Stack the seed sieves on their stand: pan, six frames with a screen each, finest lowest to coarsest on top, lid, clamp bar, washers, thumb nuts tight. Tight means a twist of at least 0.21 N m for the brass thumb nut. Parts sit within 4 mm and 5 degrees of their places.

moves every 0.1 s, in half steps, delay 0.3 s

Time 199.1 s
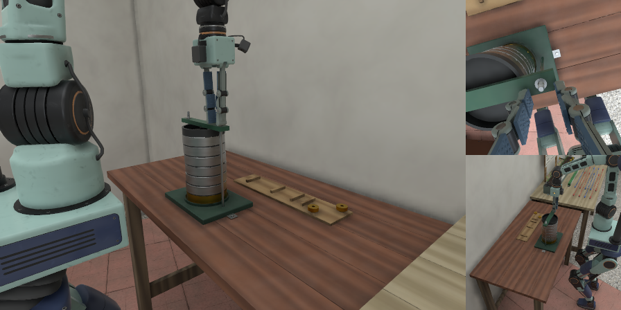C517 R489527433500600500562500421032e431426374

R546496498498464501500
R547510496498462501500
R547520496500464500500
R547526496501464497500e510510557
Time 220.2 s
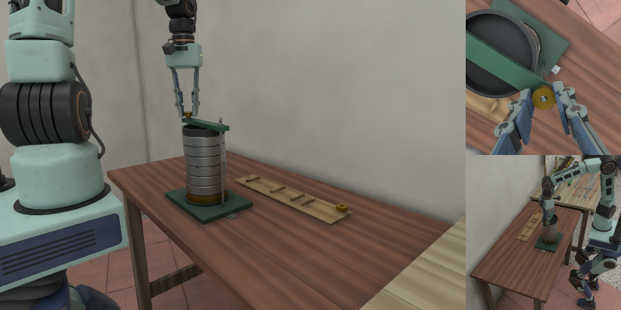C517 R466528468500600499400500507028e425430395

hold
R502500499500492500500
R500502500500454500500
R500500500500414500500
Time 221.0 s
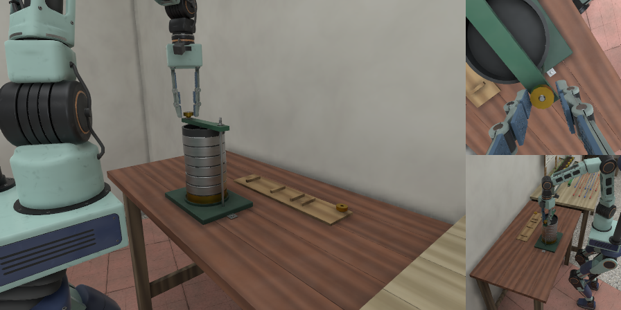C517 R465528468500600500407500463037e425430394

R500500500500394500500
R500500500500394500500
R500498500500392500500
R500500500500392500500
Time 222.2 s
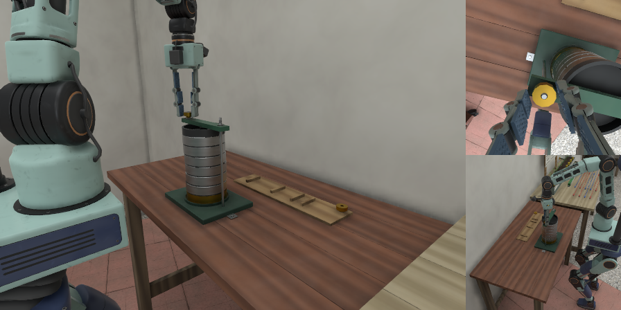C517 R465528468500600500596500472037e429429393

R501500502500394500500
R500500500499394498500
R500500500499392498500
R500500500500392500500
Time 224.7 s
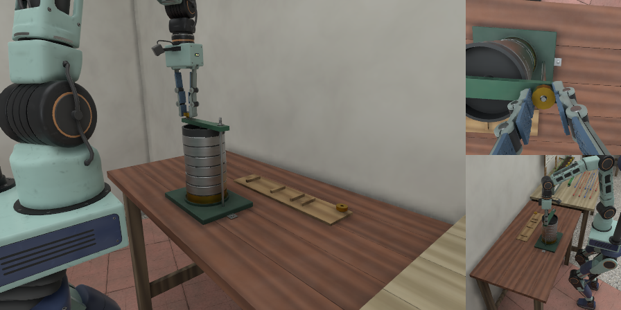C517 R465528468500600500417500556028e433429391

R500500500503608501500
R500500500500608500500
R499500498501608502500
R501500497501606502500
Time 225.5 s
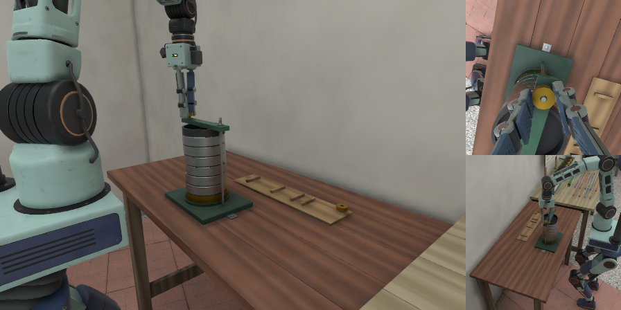C517 R465528468500600500546500589028e431429392

R500500496500608500500
R500500496500608500500
R498500497501608502500
R497500495501606502500
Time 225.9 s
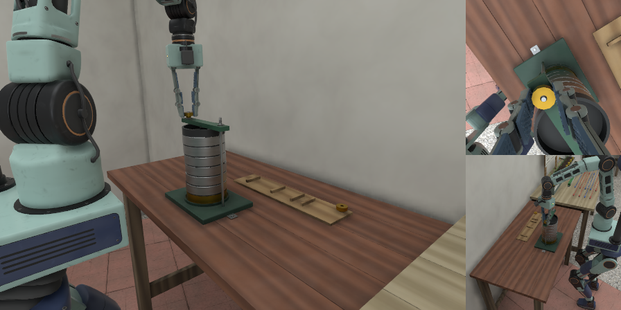C517 R465528468500600500597500526028e430429392

R497500495499608503500e489502505
R497500495499608503500
R495500496499606503500
R495500496499608503500
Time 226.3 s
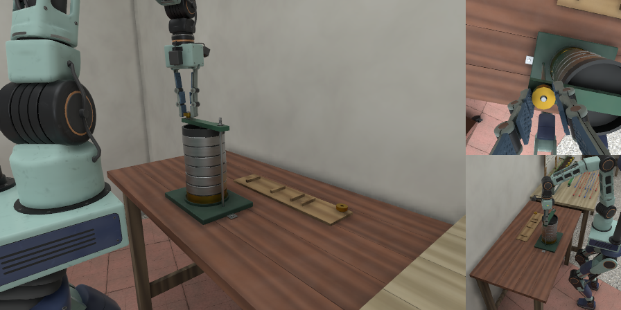C517 R466528468501600501585500447028e430429392

R495500496499606503500
R496500498501608502500
R494500499501608502500
R494500499501606502500
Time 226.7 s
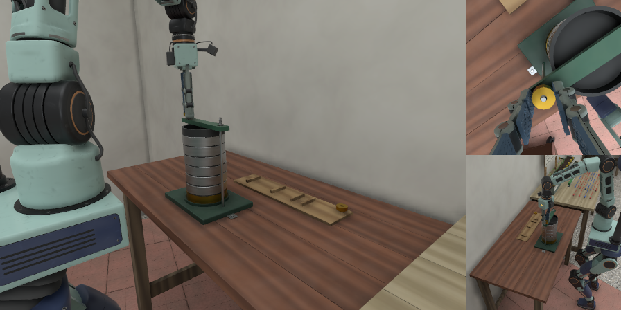C517 R466528468501600500519500402028e428429393

R494500499501608502500
R494500499501606502500
R496500500503606501500e488500503
R496500500503606501500
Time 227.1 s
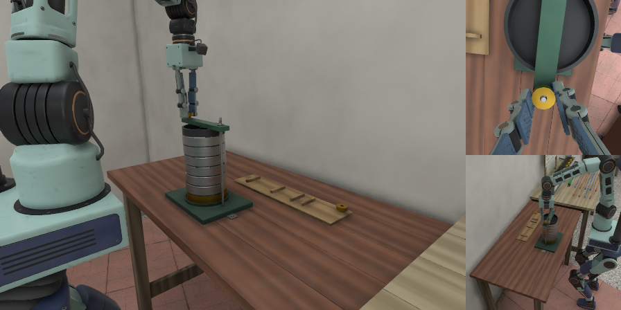C517 R466528468500600499440500420028e427430394

R496500500501598502500
R496500500500560500500
R497500499500522500500
hold
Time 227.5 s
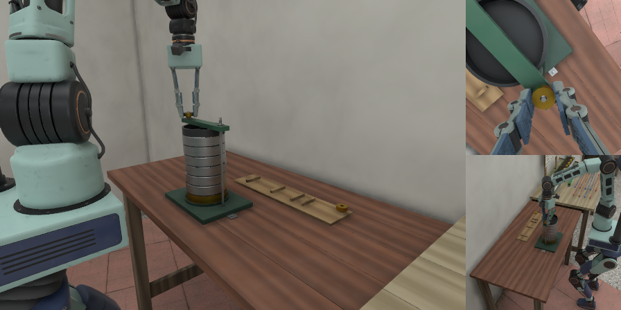C517 R466528468500600500401500488028e425430395

hold
R497500499500498500510
R497500499500498500509
R498500501
hold
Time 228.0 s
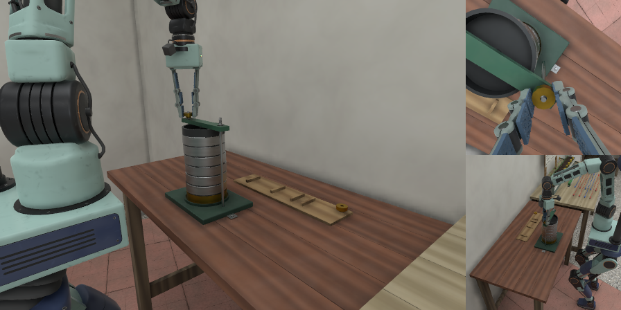C517 R466528468500600500400500507028e424430395

R500500500500476500500
R500500500500432500500
R500500500500402500500
R500500500500394500500
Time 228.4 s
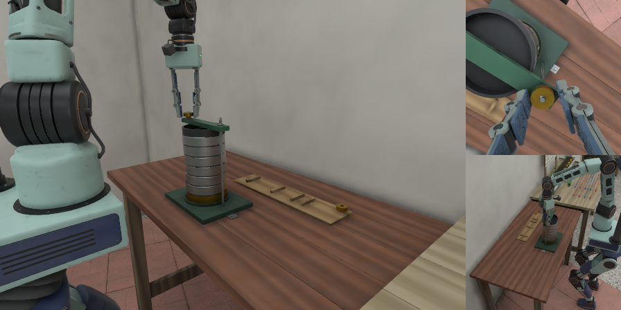C517 R465528468500600500400500506037e424430395

R500500500500392500500
R500500500500392500500
R500498500500392500500
R500498500500392500500
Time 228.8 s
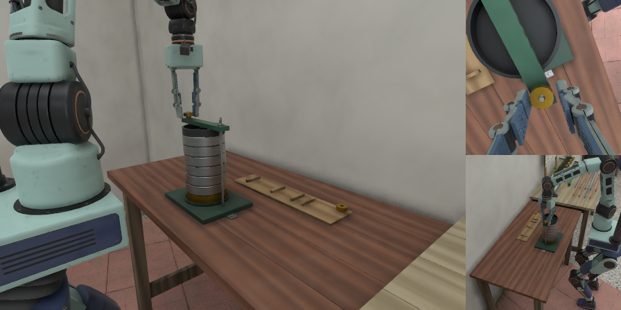C517 R465528468500600500417500445037e426429394

R500500500500392500500
R500500500500394500500
R500500500499394498500
R500500500499392498500
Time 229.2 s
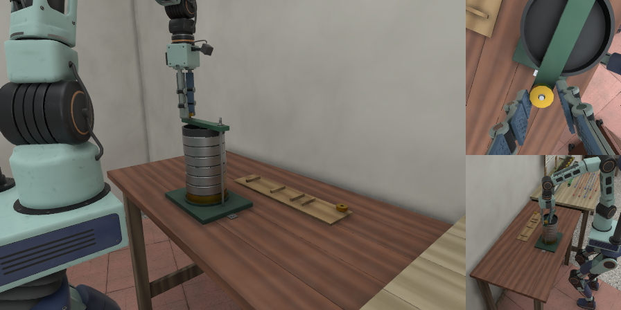C517 R465528468500600500485500401037e428429393

R500500500500392500500
R500500500500394500500
R500500500500394500500
R500500500500392500500
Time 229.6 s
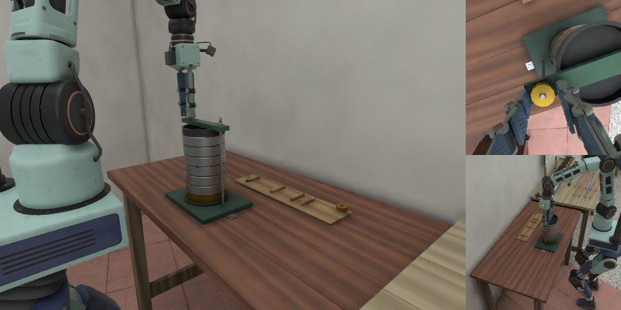C517 R465528468500600500562500422037e429429393

R503500501499392498500
R500500500499394498500
R500500500500392500500e498500501
R500500500500392500500
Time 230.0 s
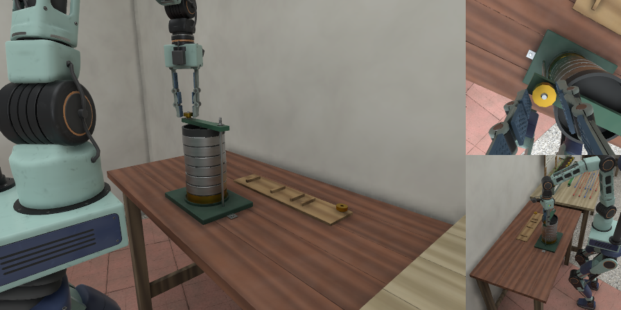C517 R465528468500600500600500492037e430429392

R500500500499392498500
R500500500499394498500
R500500500500394500500
R500500500500394500500
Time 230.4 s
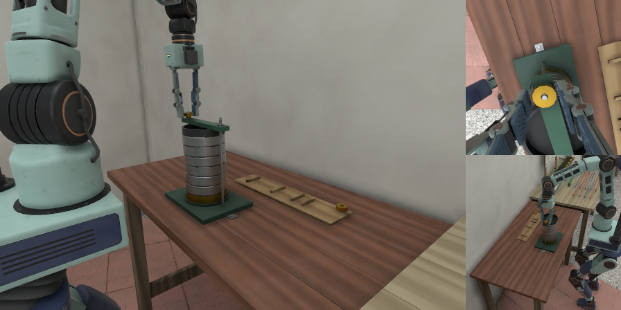C517 R465528468500600500574500568037e430429392

R500500500500394500500
R500500500500392500500
R500500500499392498500
R500500500499392498500
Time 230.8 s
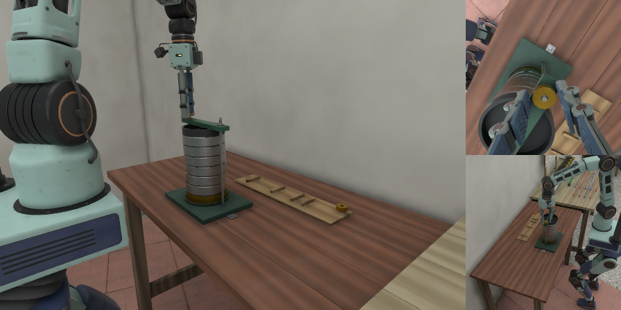C517 R465528468500600500501500600037e432429391

R500500500500418500500
R500500500500462500500
hold
hold
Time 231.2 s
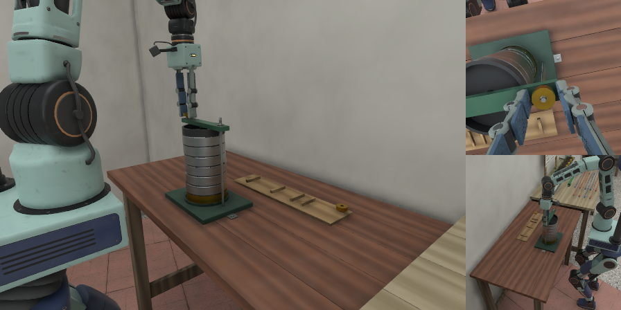C517 R465528468500600500427500568037e433429391

R500500500500500500463
hold
hold
hold
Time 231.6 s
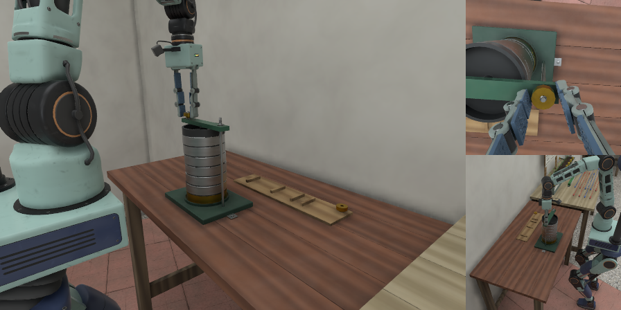C517 R465528468500600500416500555037e433429391

hold
hold
R500500500501508502500
R500500500501546502500
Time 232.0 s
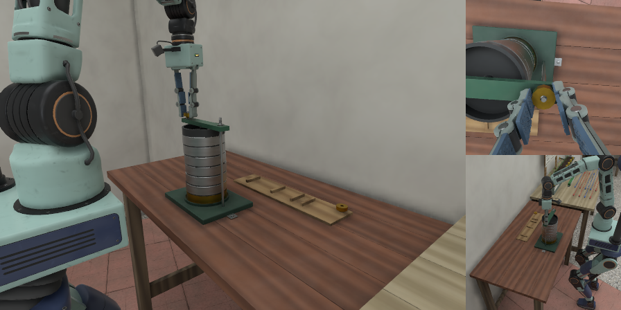C517 R465528468500600500416500555028e433429391

R500500500501588502500
R500500500501606502500
R500500500501606502500
R500500500501608502500
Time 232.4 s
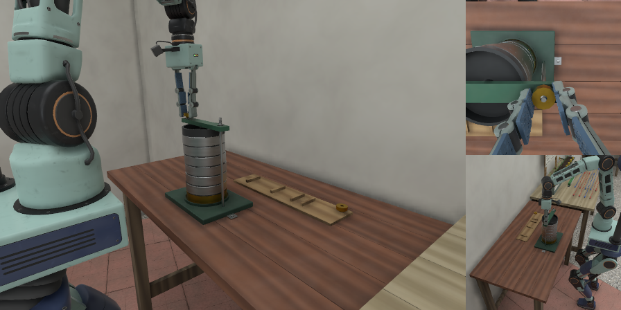C517 R465528468500600500425500567028e433429391

R502500499500608500500e489500502
R501500497500608500500
R501500497500606500500
R501500497502608499500
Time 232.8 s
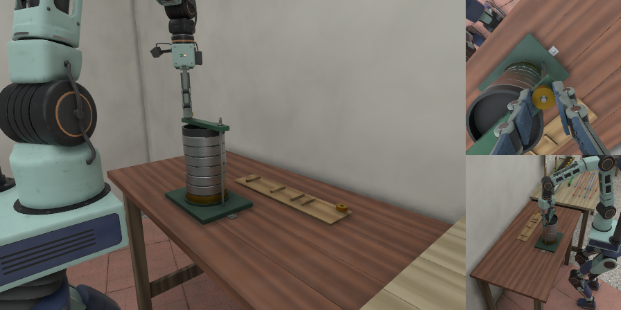C517 R465529468500600500497500600028e432429391

R500500496502606499500
R500500496501606502500
R500500496501608502500
R500500496500606500500
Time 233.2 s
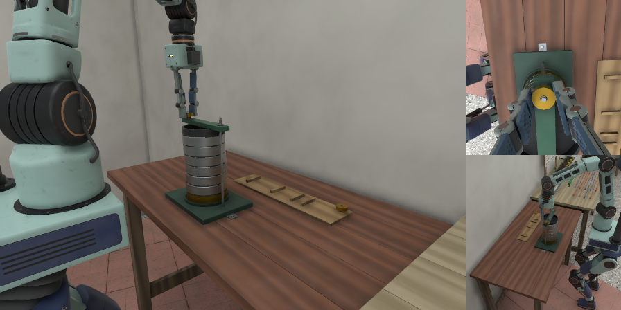C517 R465529468500600500572500570028e431429392

R497500495498608501500
R497500495499608503500
R497500495499608503500e489500505
R497500495499608503500
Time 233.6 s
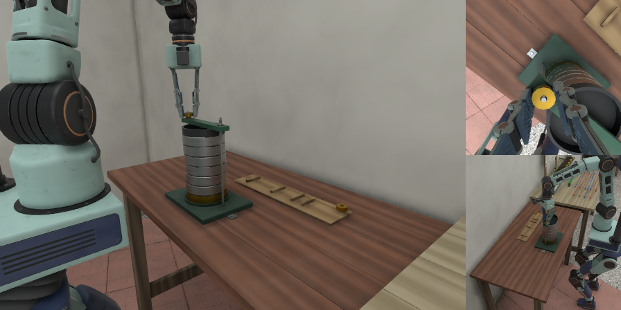C517 R466529468500600500600500496028e430429392

R495500496499606503500
R495500496501606502500
R495500496501608502500
R495500496501606502500
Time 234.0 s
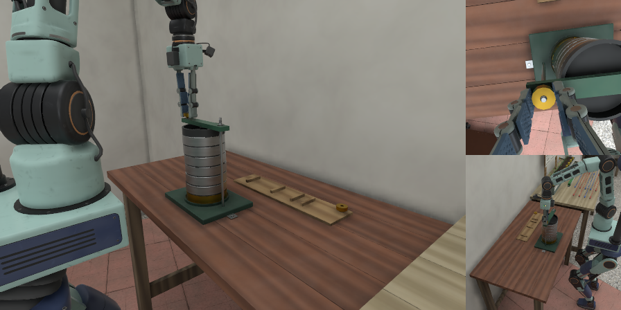C517 R466529468501600500564500423028e428429393

R494500499501606502500
R494500499502608503500
R494500499502606503500
R494500499501608502500
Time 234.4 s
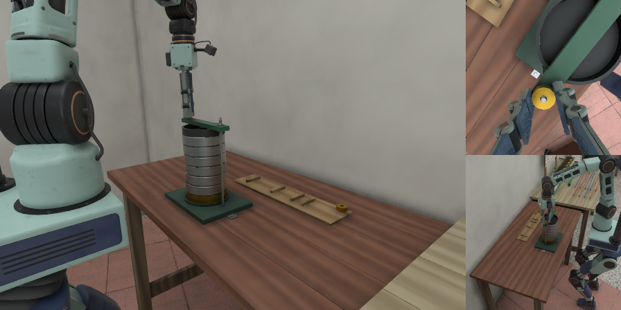C517 R466529468501600500488500401028e427429394

R496500500501606502500e487502506
R496500500501606502500
R496500500500600500500
R496500500500560500500
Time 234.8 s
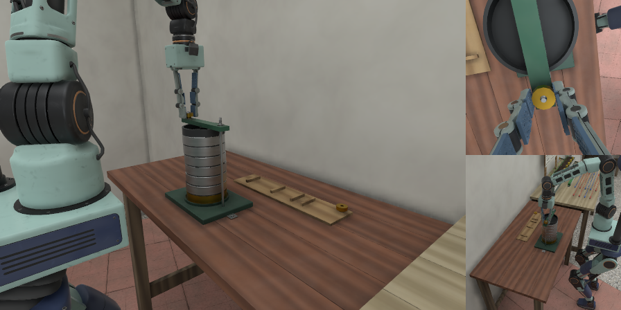C517 R466529468500600500419500442028e426429394

R497500502500522500500
hold
hold
R498500501500498500518
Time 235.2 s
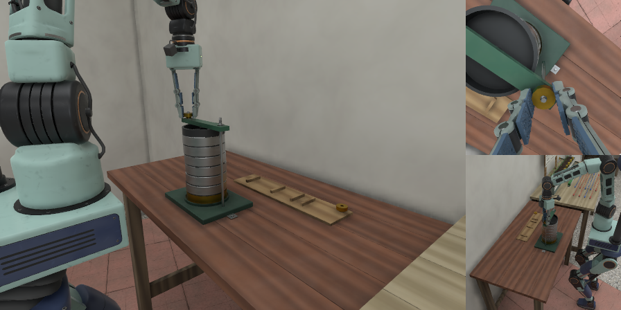C517 R466529468500600500400500505028e424430395

hold
hold
hold
R500500500
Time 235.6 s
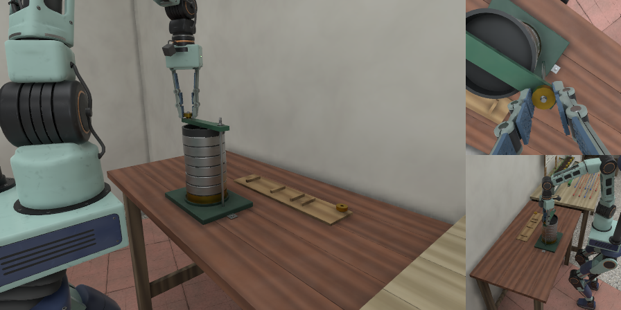C517 R466529468500600500400500507028e424430395

hold
R500498500
R502488499
R503474498500498500500
R513456494500490500500
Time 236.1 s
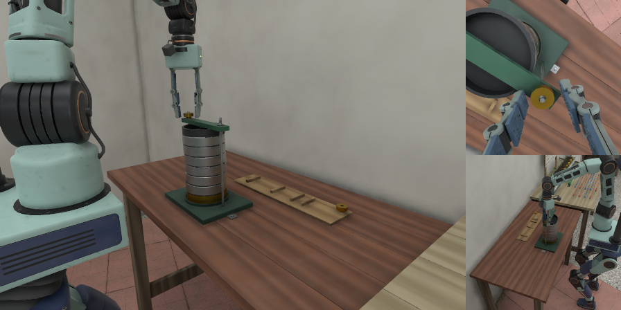C517 R465529468500600500400500506046e424430395

R524444490500482500500
R535452485500474500500
R543468482498468501500
R549484481498464501500
